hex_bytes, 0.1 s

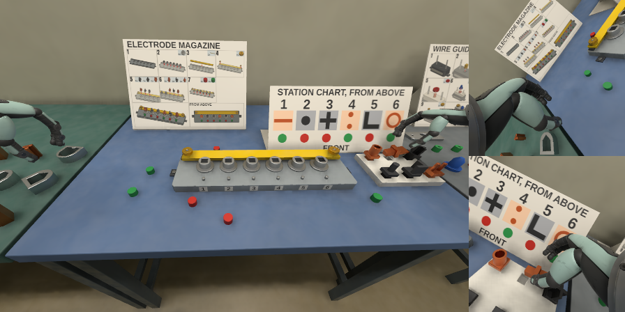R 488 260 390, -38 93 0, 0 -1 100, 44, tips 13 11 105, 18 68 106, 3 68 106. L -359 204 252, 0 100 0, -16 0 -99, 35, tips 13 -15 105, 17 -63 106, 4 -63 105. Base. Head -3 18. Camera 341, 1 65 76, 100 -2 0

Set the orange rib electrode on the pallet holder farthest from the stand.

8008008008008008007398008008008008008008008008008008008008008008008F5800800800800800800800800800800800800800800
